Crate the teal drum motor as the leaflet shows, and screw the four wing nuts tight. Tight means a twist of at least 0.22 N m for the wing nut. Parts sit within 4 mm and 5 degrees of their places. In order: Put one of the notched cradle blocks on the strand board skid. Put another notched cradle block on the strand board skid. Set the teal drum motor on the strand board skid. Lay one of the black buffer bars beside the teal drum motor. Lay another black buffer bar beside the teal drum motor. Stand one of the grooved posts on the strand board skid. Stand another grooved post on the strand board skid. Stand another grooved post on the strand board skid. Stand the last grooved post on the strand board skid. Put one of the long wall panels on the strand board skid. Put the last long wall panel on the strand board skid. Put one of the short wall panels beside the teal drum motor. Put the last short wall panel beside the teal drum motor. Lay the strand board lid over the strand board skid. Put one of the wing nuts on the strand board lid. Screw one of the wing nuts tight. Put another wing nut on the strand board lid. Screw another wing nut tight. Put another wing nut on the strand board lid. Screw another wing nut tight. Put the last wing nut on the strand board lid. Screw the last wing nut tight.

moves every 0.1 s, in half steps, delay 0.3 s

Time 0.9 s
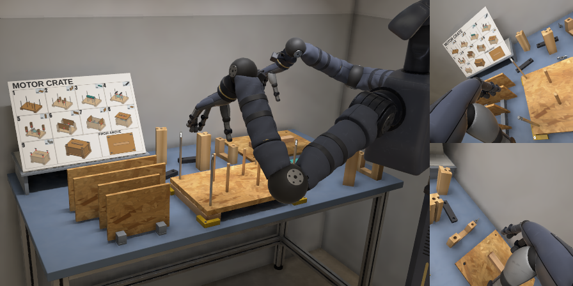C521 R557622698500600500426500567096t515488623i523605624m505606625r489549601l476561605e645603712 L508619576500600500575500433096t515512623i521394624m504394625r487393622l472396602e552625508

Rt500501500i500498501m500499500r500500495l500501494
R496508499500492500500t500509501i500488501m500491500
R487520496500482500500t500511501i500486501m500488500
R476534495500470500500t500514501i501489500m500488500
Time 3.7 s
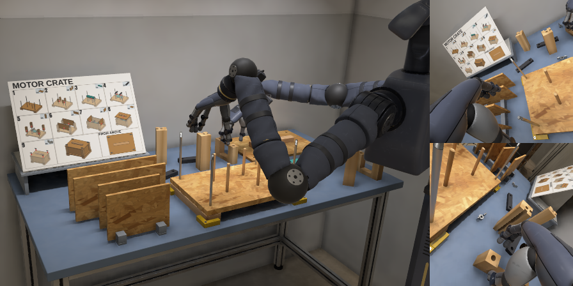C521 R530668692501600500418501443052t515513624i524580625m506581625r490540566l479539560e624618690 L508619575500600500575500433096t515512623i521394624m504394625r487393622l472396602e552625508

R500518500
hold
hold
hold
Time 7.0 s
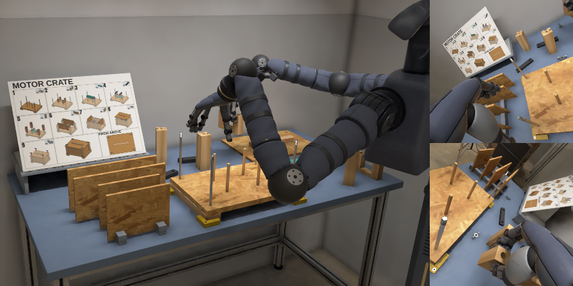C521 R533639678500600500416500445021t515527624i525562625m506563625r490541557l479541552e628608698 L508619576500600500574500433096t515512623i521394624m504394625r487393622l472396602e552625508

R525472393r500502499
R527472393498504499500
R525472391e479480481
R525472393500502500500
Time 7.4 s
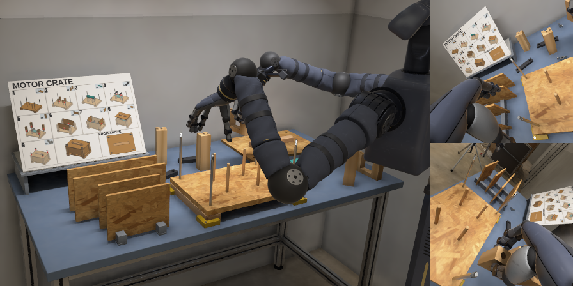C521 R538633654500600500415500447021t515527624i525562625m506563625r490542556l478542551e627608697 L508619576500600500574500433096t515512623i521394624m504394625r487393622l472396602e552625508

R525472393500504500500
R525486399e473472471
R521508410498502499500e481460480
R516530436e490458491
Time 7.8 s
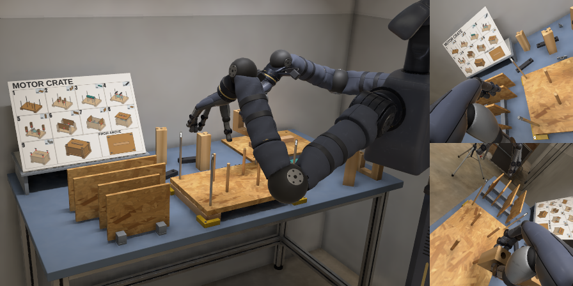C521 R544627631500600500414500449021t515527624i525562625m506563625r490543556l478542551e622603692 L508619575500600500575500433096t515512623i521394624m504394625r487393622l472396602e552625508

R509544469e497474497
R504538493t503522493i497489496e503490505
R501518503
hold
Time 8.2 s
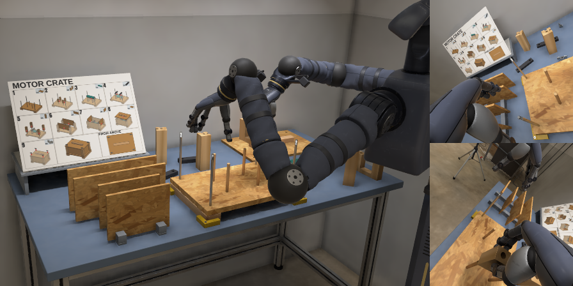C521 R547632616501600500413500450021t515527624i525562625m506563625r490543556l478542551e619596689 L508619575500600500574500433096t515512623i521394624m504394625r487393622l472396602e552625508

R500500500
hold
R501502498503502503500
R499504497507502504500e499484497
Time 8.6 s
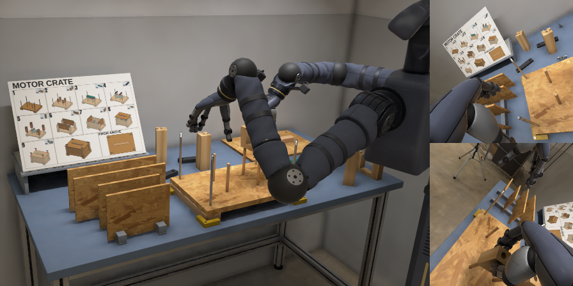C521 R547635616501600499413500450020t516527624i523562625m505563625r490543556l478542551e620596690 L508619575500600500574500433096t515512623i521394624m504394625r487393622l472396602e552625508

R499508497506502506500e499474497
R499510497508504507500e497476495
R501510498507504504500e497482495
R501510498505502504500
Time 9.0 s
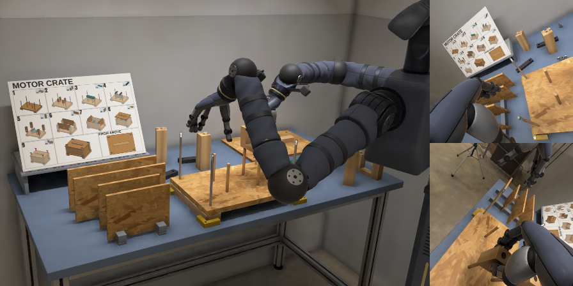C521 R547636616498600503413499451020t516527624i523562625m505563625r490543556l478542551e619593689 L508619575500600500575500433096t515512623i521394624m504394625r487393622l472396602e552625508

R500508500
R500510500502500501500
R500510500
R500510500
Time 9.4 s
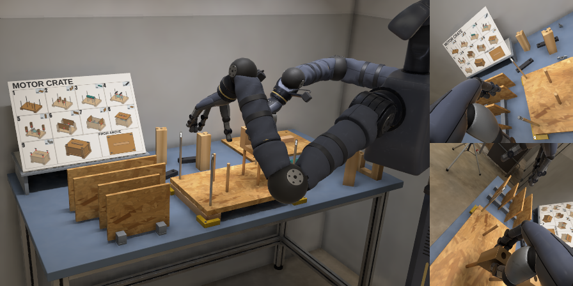C521 R547638616495600507412499453020t516527624i523562625m505563625r490543556l478542551e619591689 L508619575500600500575500433096t515512623i521394624m504394625r487393622l472396602e552625508

R502508501
hold
hold
R500498500
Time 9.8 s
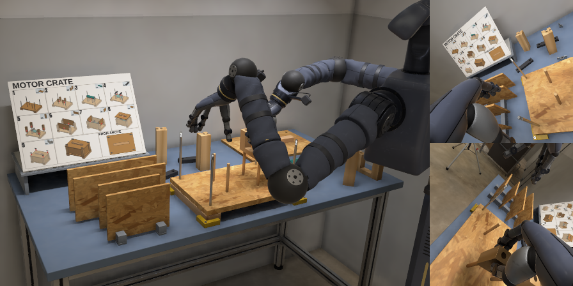C521 R547640616495600507412499453020t516527624i523562625m505563625r490543556l478542551e619592689 L508619575500600500574500433096t515512623i521394624m504394625r487393622l472396602e552625508

Rt501521493
R500506500
R500522500
R502534501500498500500
R502540501
R500544500
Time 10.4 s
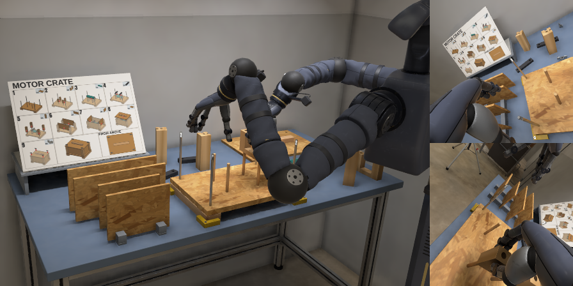C521 R546641616495600507412499453020t515527624i523562625m505563625r490543556l478542551e619593689 L508619575500600500575500433096t515512623i521394624m504394625r487393622l472396602e552625508

R500550500
R502554501e506552502
R502556501e505560497
R500548500e504548495
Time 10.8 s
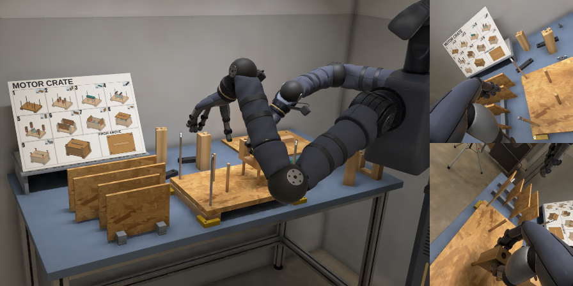C521 R547651616495600507412499452020t515527624i523562625m505563625r490543556l478542551e619599688 L508619576500600500575500433096t515512623i521394624m504394625r487393622l472396602e552625508

R500534500e505534497
R500518500499498502500e504524499
R500506500
R500502500500500500500
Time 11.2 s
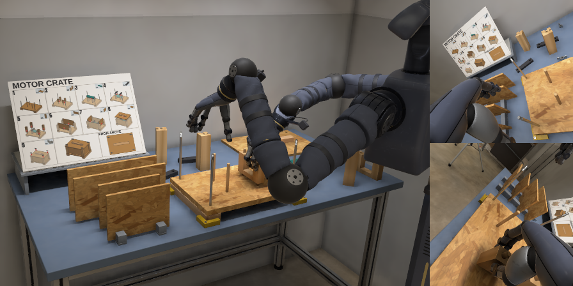C521 R547662616495600507412499452020t515527624i523562625m505563625r490543556l478542551e620610688 L508619576500600500575500433096t515512623i521394624m504394625r487393622l472396602e552625508

R500502500
hold
Rt501511497i500494498m500495498
Rt500501500i500500501m500499500
Rt500499500i500502500m500502500
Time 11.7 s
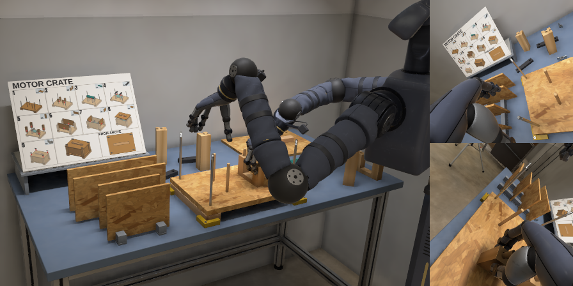C521 R547663616495600507413499452021t515526624i524562625m505563625r490543556l478542551e620611688 L508619575500600500574500433096t515512623i521394624m504394625r487393622l472396602e552625508

Rt500498500i499503500m500503500
Rt500497500i500504500m500504500
Rt500493500i500510500m500509500r500499502l500499501
Rt500488500i500515500m500514500r500497503l501497503
Rt500492500r500498506l500498505
Rm501507500r500499504
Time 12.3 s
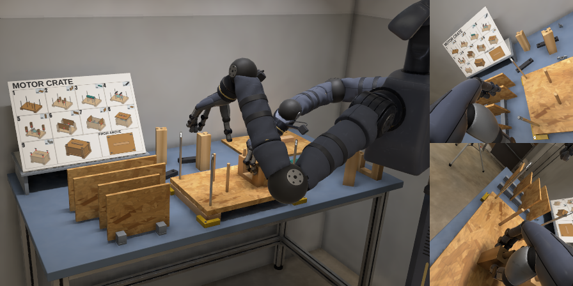C521 R547663616495600507413499452029t515523624i523566626m505567625r490543556l478542551e620611688 L508619575500600500575500433096t515512623i521394624m504394625r487393622l472396602e552625508

Ri501502500l500500502
Rr500500502l501500502
hold
Rr500500502
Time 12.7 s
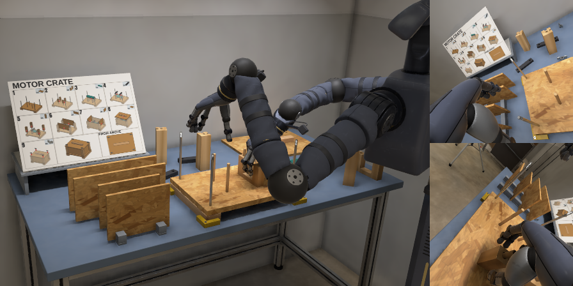C521 R547663616495600507413499452051t515514624i523580626m506580625r490541561l478539556e620611688 L508619575500600500575500433096t515512623i521394624m504394625r487393622l472396602e552625508

Rr500500502l500500502
Rr500500502
Rr500500502l500500502
R500490500
R500472500
R500450500
R502436501
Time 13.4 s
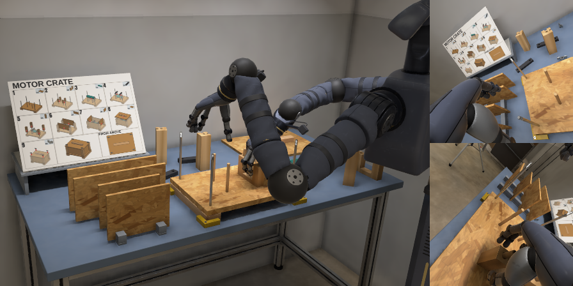C521 R547663616495600507413499452052t515513624i524580626m506580625r490541566l479539559e620611688 L508619575500600500575500433096t515512623i521394624m504394625r487393622l472396602e552625508

R500434500
R500448500
R500468500
R500486500
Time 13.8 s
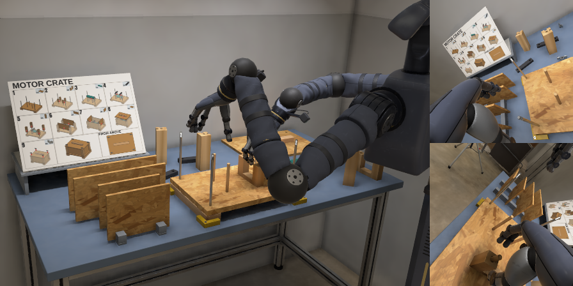C521 R546650616495600507412498452052t515514624i524580626m506580625r490541566l479539560e619605689 L508619575500600500574500433096t515512623i521394624m504394625r487393622l472396602e552625508

hold
hold
R502498501e501492503 L502496501
R502490501e499484502 L502490501e500490500
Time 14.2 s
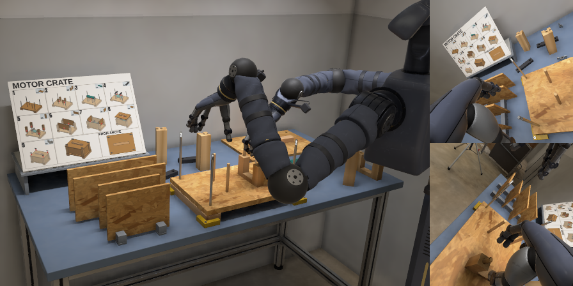C521 R546646616495600507413499452052t515513624i524580626m506580625r490541566l479539560e619603689 L508619575500600500574500433096t515512623i521394624m504394625r487393622l472396602e552625508

R500478500e500476500 L500480500e500480500
R500468500e500468500 L500468500e500470500
R500460500e500462500 L500458500e500460500
R500452500e500456500 L502452501e498452499
R500450500e500454500 L502450501e498450499
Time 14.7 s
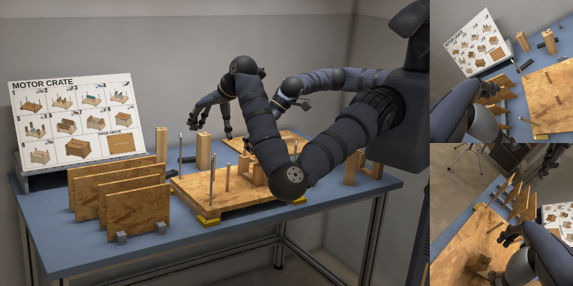C521 R547643616495600507413499452052t515513624i524580626m506580625r490541566l479539560e619597689 L508616576500600500574500433096t515512623i521394624m504394625r487393622l472396602e552621507

R502452501e500454500 L500452500e498454499
R502456501e500458500 L500456500e500458500
R500458500e500458500 L500458500e500460500
R500458500e500458500 L500458500e500458500
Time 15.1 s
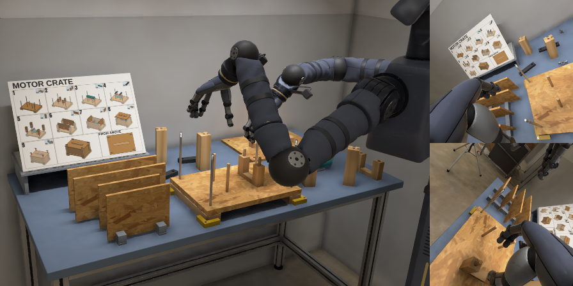C521 R546632616495600507413499452052t515513624i524580626m506580625r490541566l479539560e619587689 L508605576500600500574500433096t515512623i521394624m504394625r487393622l472396602e551610507

R500458500e500458500 L500458500e500458500
R500460500e500460500 L502460501e500460500
R502464501e500462500 L502462501e500462500
R502464501e500464500 L500464500e500464500
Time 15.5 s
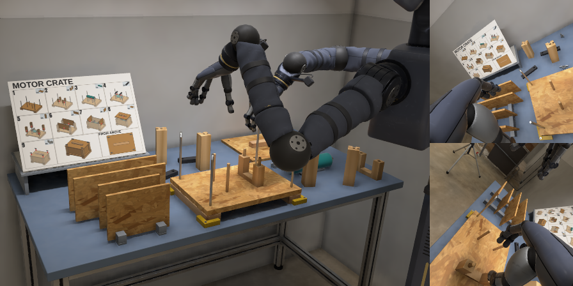C521 R546623616495600507413499452052t515513624i524580626m506580625r490541566l479539560e619578689 L508596575500600500574500433096t515512623i521394624m504394625r487393622l472396602e551601507

R500464500e500464500 L500464500e500464500
R500464500e500464500 L500464500e500464500
R500462500e500464500 L500462500e500462500
R500460500e500462500 L500460500e500462500
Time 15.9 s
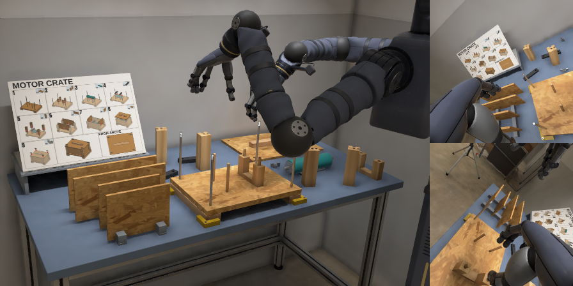C521 R547615616495600507413499452052t515513624i524580626m506580625r490541566l479539560e619570689 L508587575500600500574500433096t515512623i521394624m504394625r487393622l472396602e551593507

R500462500e500462500 L502460501e500462500
R502464501e500462500 L502464501e502464501
R502460501e500460500 L500460500e500460500
R500460500e500462500 L500460500e500462500
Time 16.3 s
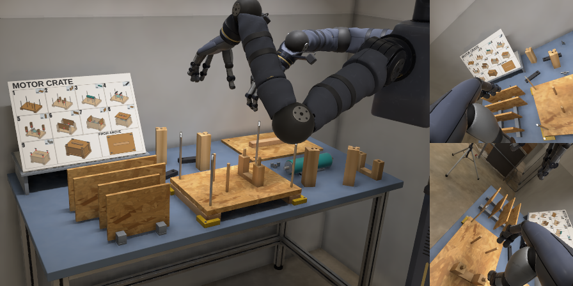C521 R546606616495600507413499452052t515513624i524580626m506580625r490541566l479539560e619562689 L508579575500600500575500433096t515512623i521394624m504394625r487393622l472396602e551584507

R500462500e500462500 L502462501e500462500
R500468500e500464500 L502466501e502466501
R502476501e502468501 L500474500e506474502
R502486501 L500486500
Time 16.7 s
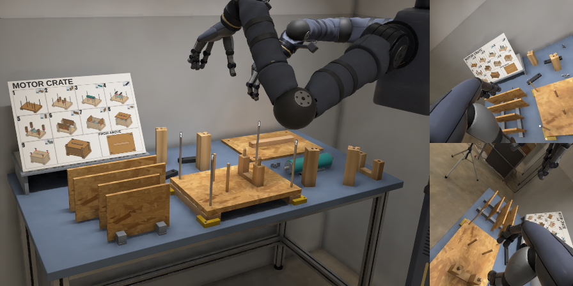C521 R547598616495600507413499452052t515513624i524580626m506580625r490541566l479539560e619553689 L508571575500600500574500433096t515512623i521394624m504394625r487393622l472396602e551576507

hold
hold
hold
hold
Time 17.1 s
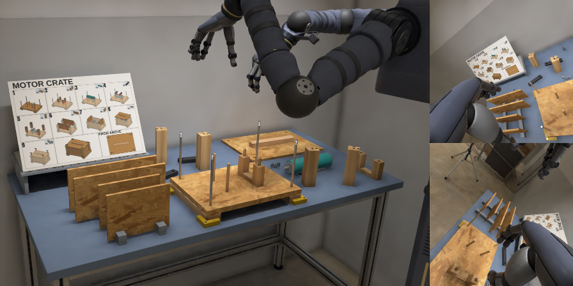C521 R547594616495600507413499452052t515513624i524580626m506580625r490541566l479539560e619549689 L508566575500600500575500433096t515512623i521394624m504394625r487393622l472396602e552573508

R500498500
B500500499
B500500494
B500500487
B500500479
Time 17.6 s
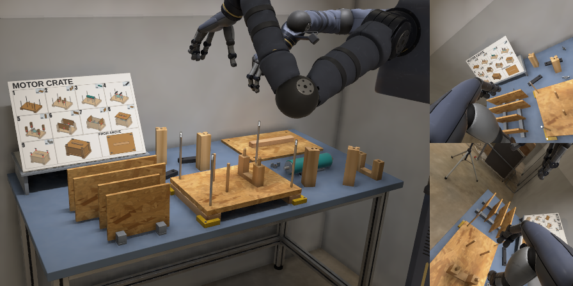C521 R547593616495600507413499452052t515513624i524580626m506580625r490541566l479539560e619549689 L508566575500600500574500433096t515512623i521394624m504394625r487393622l472396602e552572508

R501500504 L501500504 B500500472
B500500465
B500500458
L501498503 B500500452
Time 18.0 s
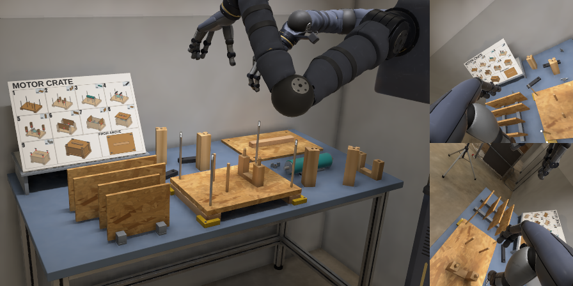C521 R548593621495600507410499456052t515514624i524580626m506580625r490541566l479539560e625549691 L507566582500600500571500430096t515512623i521394624m504394625r487393622l472396602e548572514

R502498501 B500500447
B500500441
B500500436
R503500503 B500500432
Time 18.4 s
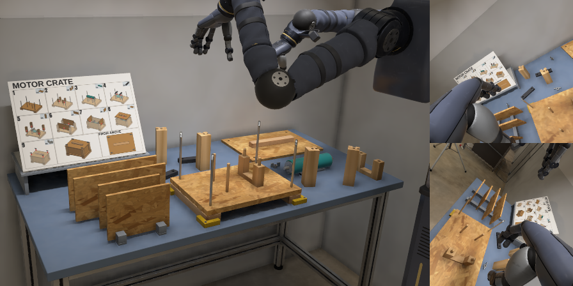C521 R553594636496600508405499468052t515514624i524580626m506580625r490541566l479539560e640549695 L508566603500600500561500421096t515512623i521394624m504394625r487393622l472396602e538572531

B500500428
B500500424
L502500501 B500500421
B500500419
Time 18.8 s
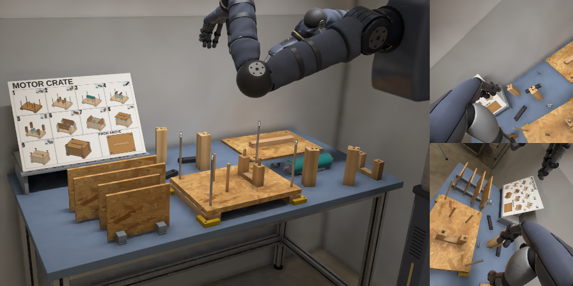C521 R565593657498600508401499487052t515514624i524580626m506580625r490541566l479539560e663549698 L514566633500600500545500411096t515512623i521394624m504394625r487393622l472396602e529572557

B500500417
L502498501 B500500416
B500500416
L503498499 B500500417
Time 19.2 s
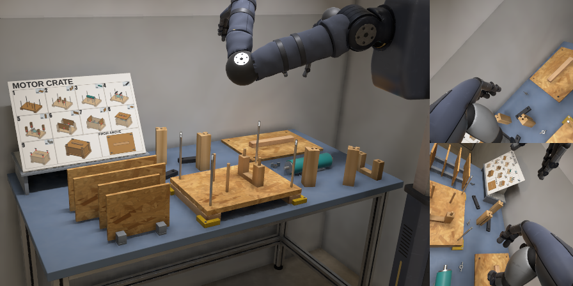C521 R585594678500600508401499511052t515513624i524580626m506580625r490541566l479539560e690549694 L530566668500600500522500402096t515512623i521394624m504394625r487393622l472396602e526572591

B500500417
B500500419
B500500421
B500500424
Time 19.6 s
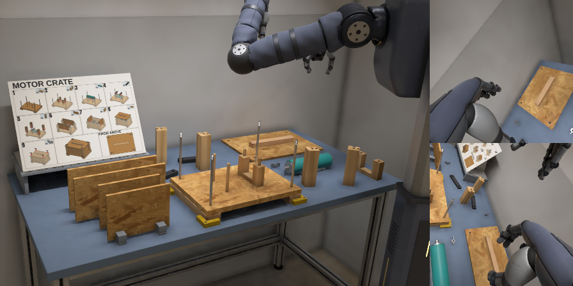C521 R610594694502600508407499536052t515513624i524580626m506580625r490541566l479539560e716549683 L554566698500600500497500400096t515512623i521394624m504394625r487393622l472396602e531572625

B500500427
B500500432
B500500436
B500500441
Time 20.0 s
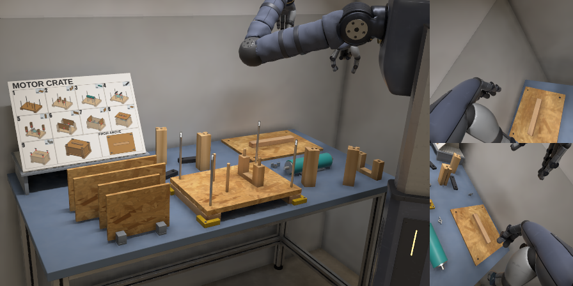C521 R637594704504600508418499557052t515513624i524580626m506580625r490541566l479539560e737549668 L584566721500600500473500404096t515512623i521394624m504394625r487393622l472396602e543572654

B500500447
R498498499 L498500499 B500500453
L496500499 B500500459
B500500466
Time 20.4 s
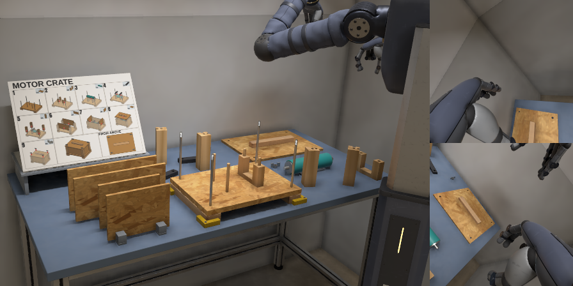C521 R660593706505600507430499572052t515513624i524580626m506580625r490541566l479539560e750549653 L610566733500600500455500411096t515512623i521394624m504394625r487393622l472396602e557572674

R498500499 B500500473
B500500479
B500500486
R498500499 L496500499
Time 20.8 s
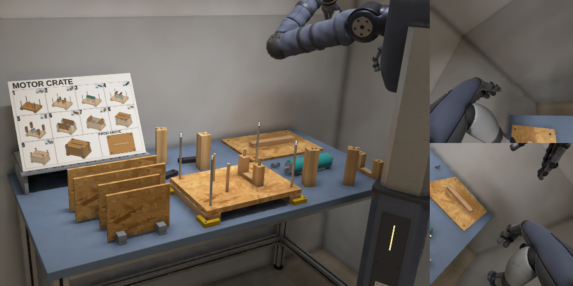C521 R673593706506600506439499579052t515513624i524580626m506580625r490541566l479539560e756549644 L628566738500600500445500416096t515512623i521394624m504394625r487393622l472396602e567572685

B496500499
B488500500
R497498497500500500500 B479500500
B470500500
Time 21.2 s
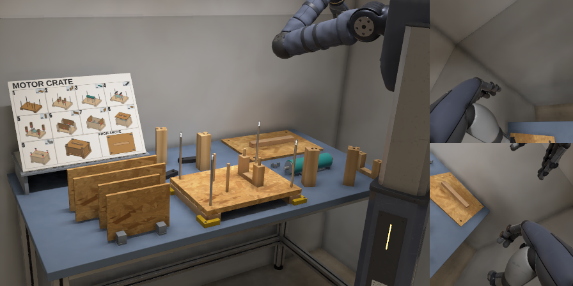C521 R677593705506600506442499581052t515513624i524580626m506580625r490541566l479539560e757549641 L633566739500600500442500418096t515512623i521394624m504394625r487393622l472396602e570572687

L497494491 B460500500
B452500500
B446500500
B441500499
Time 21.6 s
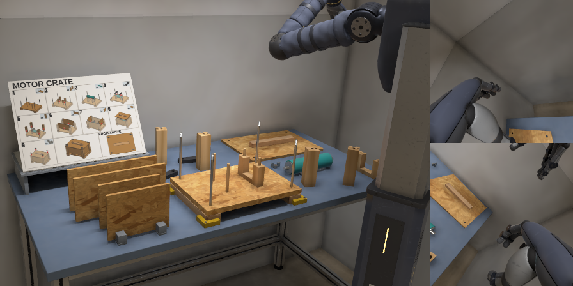C521 R671594697506600506442499581052t515514624i524580626m506580625r490541566l479539560e750549630 L627567731500600500442500418096t515512623i521394624m504394625r487393622l472396602e562572677

B436500499
B433500499
B431500499
B431500499
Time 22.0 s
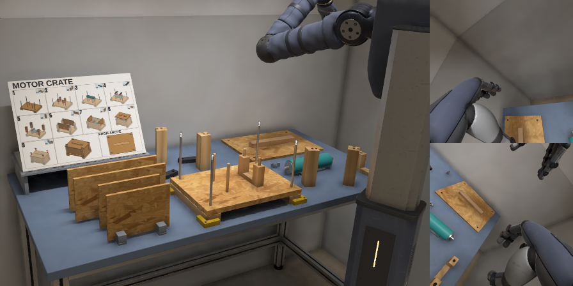C521 R657593677506600506442499581052t515513624i524580626m506580625r490541566l479539560e735549610 L613566711500600500442500418096t515512623i521394624m504394625r487393622l472396602e548572656

B433500499
B436500499
B440500499
B445500499
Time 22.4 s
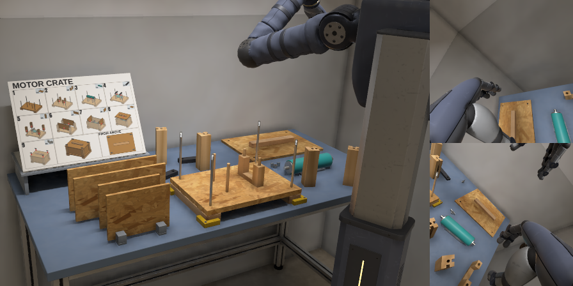C521 R640593652506600506442499582052t515513624i524580626m506580625r490541566l479539560e718549585 L595566686500600500442500419096t515512623i521394624m504394625r487393622l472396602e531572632

B452500500
B460500500
B468500500
B477500499
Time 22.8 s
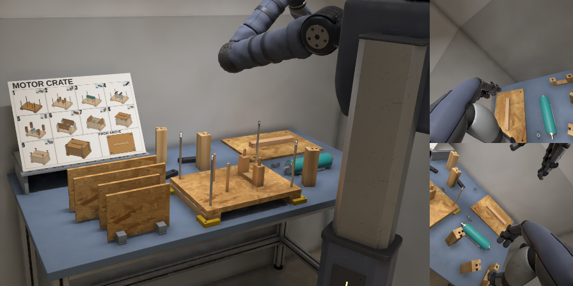C521 R625593631506600506442499582052t515513624i524580626m506580625r490541566l479539560e704549565 L581566665500600500442500419096t515512623i521394624m504394625r487393622l472396602e517572612

B487500500
hold
B500500506
B501500513
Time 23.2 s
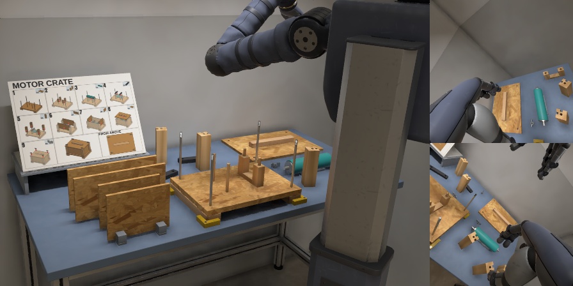C521 R618593621506600506443499582052t515513624i524580626m506580625r490541566l479539560e698549556 L573566655500600500442500419096t515512623i521394624m504394625r487393622l472396602e511572604

B500500521
L495498496 B500500529
R495498496 B500500536
B500500542
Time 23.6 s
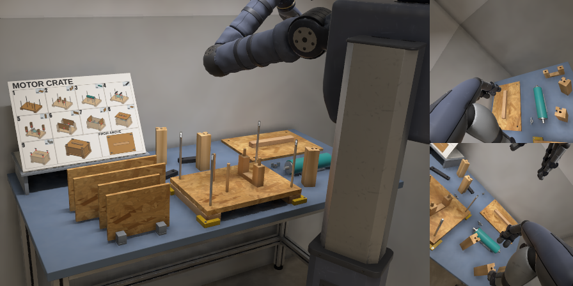C521 R616594622506600506441499580052t515513624i524580626m506580625r490541566l479539560e696549560 L571566655500600500444500417096t515512623i521394624m504394625r487393622l472396602e507572601

B500500548
L500500500 B500500555
R498500499 B500500560
B500500565
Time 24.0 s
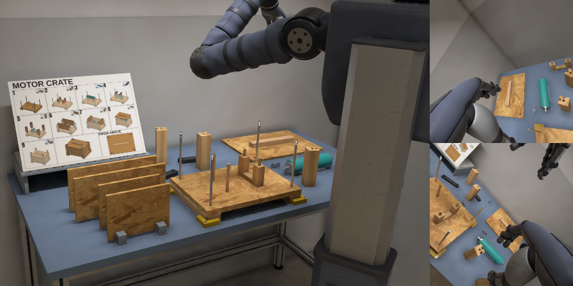C521 R601593622505600507432499573052t515513624i524580626m506580625r490541566l479539560e688549571 L553566649500600500453500412096t515512623i521394624m504394625r487393622l472396602e496572588

L497500497 B500500570
B500500574
B500500577
L500498500 B500500579
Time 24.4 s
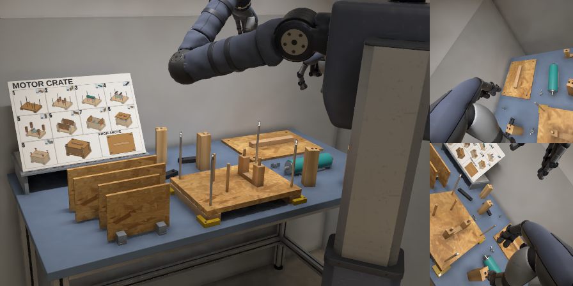C521 R579593620504600507419499559052t515513624i524580626m506580625r490541566l479539560e673549587 L526566638500600500471500404096t515512623i521394624m504394625r487393622l472396602e482573566

B500500581
B500500583
B500500584
B500500584
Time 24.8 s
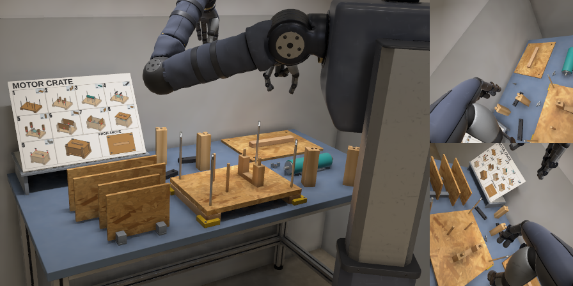C521 R552593611502600508408499538052t515513624i524580626m506580625r490541566l479539560e651549601 L496566616500600500494500400096t515512623i521394624m504394625r487393622l472396602e470573535

B500500583
B500500581
B500500579
B500500576
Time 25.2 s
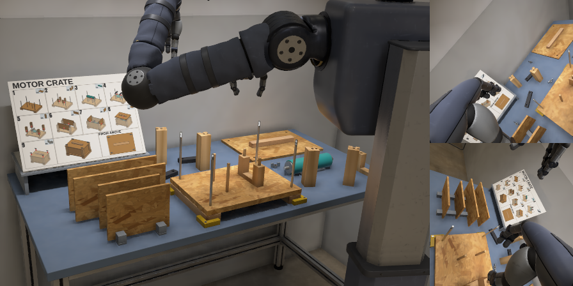C521 R526593595500600508401499514052t515513624i524580626m506580625r490541566l479539560e625549610 L471566586500600500519500402096t515512623i521394624m504394625r487393622l472396602e466573501

B500500572
B500500568
B500500564
B500500559
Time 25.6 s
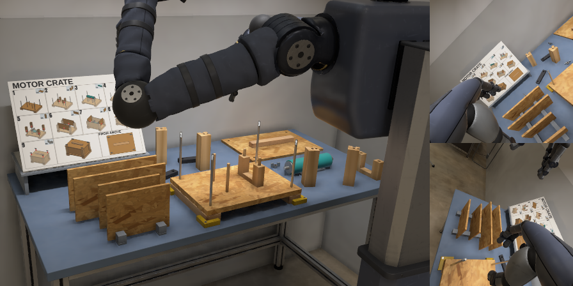C521 R507593575498600508400499490052t515513624i524580626m506580625r490541566l479539560e600549613 L455566553500600500542500409096t515512623i521394624m504394625r487393622l472396602e470573470

B500500552
B500500546
L503500503 B500500540
B500500533
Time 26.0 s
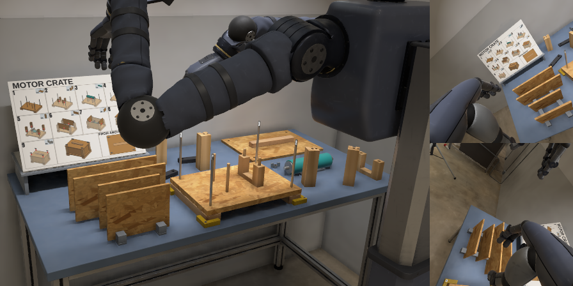C521 R495593555497600507404499472052t515513624i524580626m506580625r490541566l479539560e580549611 L449566524500600500558500419096t515512623i521394624m504394625r487393622l472396602e479573447

R501500503 L501498503 B500500525
B500500518
B500500511
R501500503 L501500504
